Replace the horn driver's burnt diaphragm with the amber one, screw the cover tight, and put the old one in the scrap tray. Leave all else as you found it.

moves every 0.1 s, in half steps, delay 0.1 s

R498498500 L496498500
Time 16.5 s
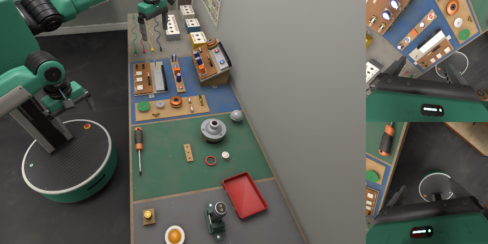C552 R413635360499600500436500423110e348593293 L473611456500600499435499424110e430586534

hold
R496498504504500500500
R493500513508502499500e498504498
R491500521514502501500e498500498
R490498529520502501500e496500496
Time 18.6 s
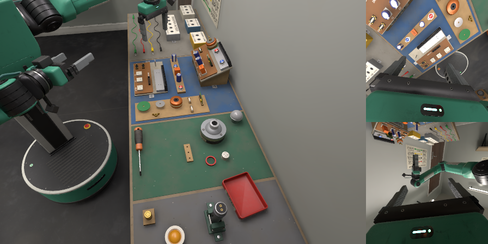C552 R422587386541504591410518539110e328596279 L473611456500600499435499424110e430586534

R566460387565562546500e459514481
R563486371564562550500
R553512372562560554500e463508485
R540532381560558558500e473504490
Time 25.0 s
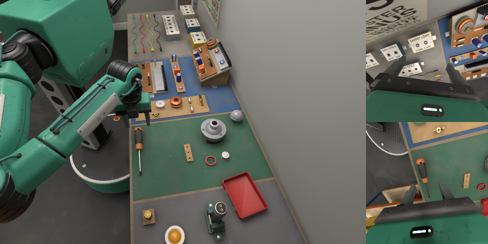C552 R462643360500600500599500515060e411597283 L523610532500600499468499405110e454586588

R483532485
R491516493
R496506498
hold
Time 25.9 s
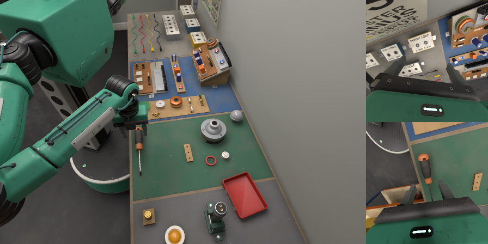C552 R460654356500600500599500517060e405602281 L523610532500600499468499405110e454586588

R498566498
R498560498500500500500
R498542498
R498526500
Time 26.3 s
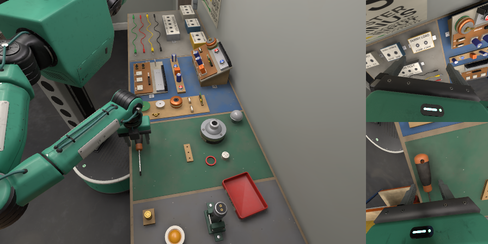C552 R461667356500600500598500517060e404606282 L523610532500600499468499405110e454586588

R498512500
hold
hold
R498498498500500500460
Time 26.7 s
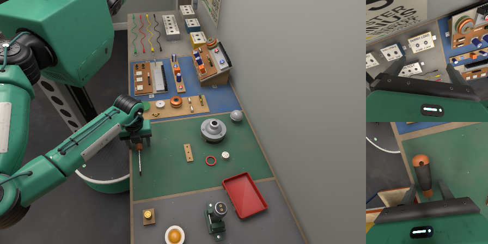C552 R461670356500600500598500518060e404608282 L523610532500600499468499405110e454586588

R498498498500500500460
R498498500500500500460
R498498500500500500470
hold
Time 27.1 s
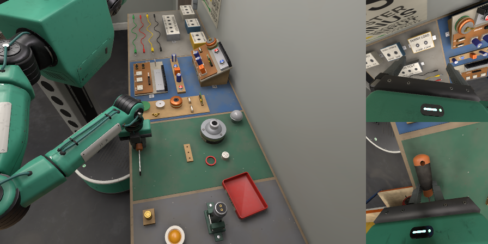C552 R461670356499600500598501518029e404608282 L523610532500600499468499405110e454586588

hold
R498482500 L497496480498500500460
R498462500 L495492456494500502460
R498434498 L493488426488500503460
R498412498 L493484402484500505478
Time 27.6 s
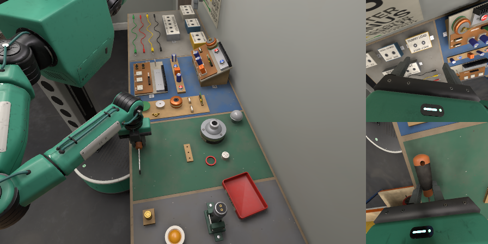C552 R461665356500600500598501517029e404605282 L522610526499600496469496405070e457582586

R498396500 L492482386482500505500
R498392500e510450497 L492480378480500505500e546444467
R502390504502502500500e512448499 L489482376480500505500e547442461
R509390507506504498500e516452503 L489480376480500505500e549446457
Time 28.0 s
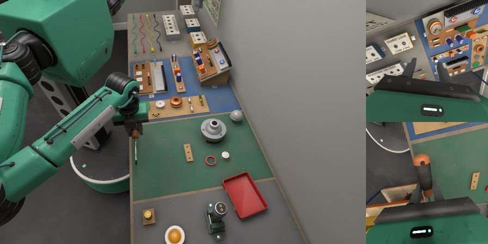C552 R461643356500600500598500517029e406595281 L521606502495599484469483406056e467571580

R525394518512508495500 L491482376480500505500e551452452
R544404529520512495500 L491480376478500506500e551454448
R565424544530518492500 L491480376478500506500e550458444
R582444554537524491500 L491480376478500506500e550462442
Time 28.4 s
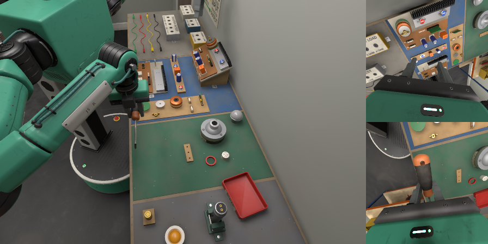C552 R468622361503599511599496510029e412588283 L519603476490595471470469410056e477561569

R592466560544528493500 L491480376480500505500e552466436
R597482563548528493500 L491478376480500505500e552472434
R599492563548528495500 L491480376478500506500e549476432
R599494563548526497500 L491480376478500506500e547478429
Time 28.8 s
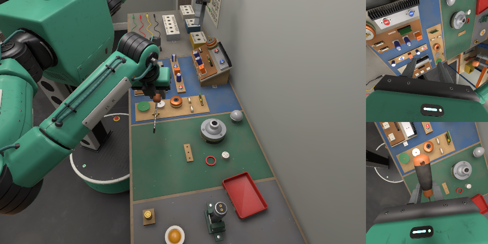C552 R485616372511593536599492491029e419591286 L518600453486591460472458414056e485556559

R590496560546524497500 L492478378478500506500e547482425
R578498551540520499500 L492478378480500505500e545486423
R557506536530514500500 L492480378480500505500e545492421
R536516522520510499500 L490484378480500505500e543498419
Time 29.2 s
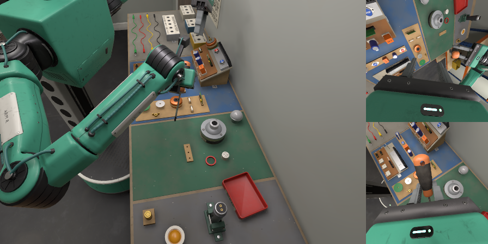C552 R504614384519577561596498473029e427599291 L517596427482583448474445421056e494551544

R515512511 L488502387482500505500e539504421
R502504504502502500500 L485520401486500503500e535510427
L485530429e526510444
L489528459
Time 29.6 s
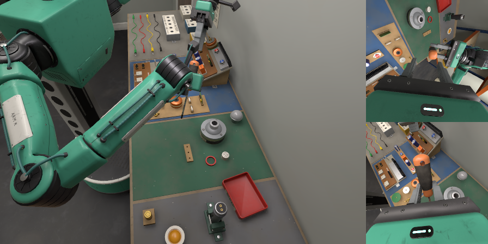C552 R509617387522571567595500468029e429603292 L514597401478576438476435428056e503551525

L495516482
L498504496
hold
hold
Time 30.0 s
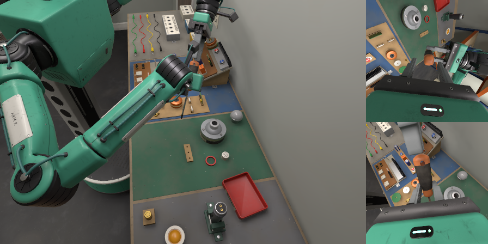C552 R509617387522571567595500468029e429603292 L513601398479575438476434429056e504552523

hold
hold
L496496502
hold
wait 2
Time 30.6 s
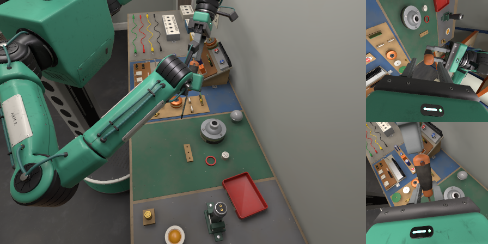C552 R509617387522571567595500468029e429603292 L513600398479575438476434429056e504552523

R498498502 L495512488498502502500
L490524475
L487538461
L485544455498500502500e517514453
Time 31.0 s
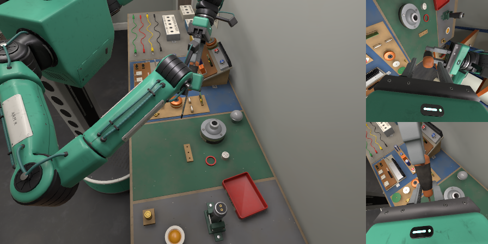C552 R509617388522571567595500468029e429603292 L512604394478575437476433429056e505553521

L485540463
L488528477
L493512490
L496502498
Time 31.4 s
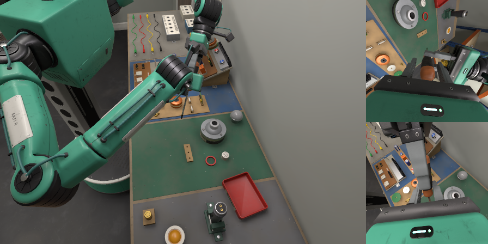C552 R509617387522571567595500468029e429603292 L510612387477574437477433430056e508556513

hold
L498496502500500498460
L498496502500500498460
L498498502500500500460
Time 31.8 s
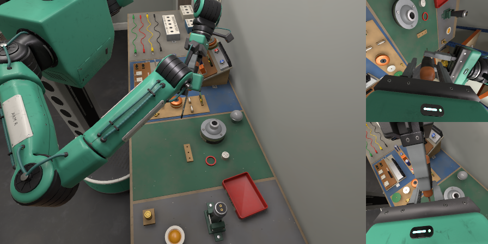C552 R509617387522571567595500468029e429603292 L509612387477574437476433430032e508555513

L498498502500500500468
hold
hold
R496498500500500500532
hold
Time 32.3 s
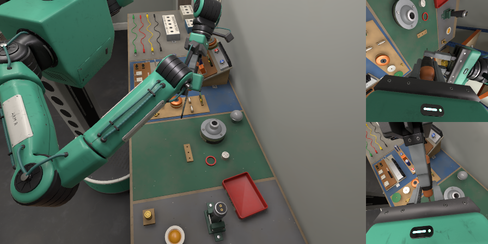C552 R509617387522571567595500468029e429603292 L509612387477574437476433430029e508555513

R498498502
L498498500
R498496500
R493486490
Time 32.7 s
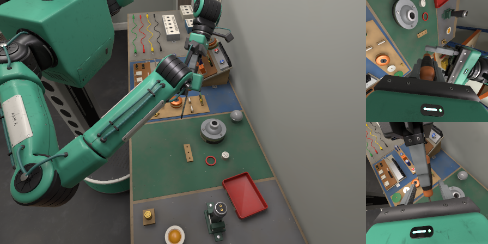C552 R509617388522571567595500468061e429603292 L510612387477574437476433430029e508555513

R491474479 L498496502500502500500
R486462469 L500484500500506496500
R487460463 L502474498499512490500
R502472464 L509478491500528474500
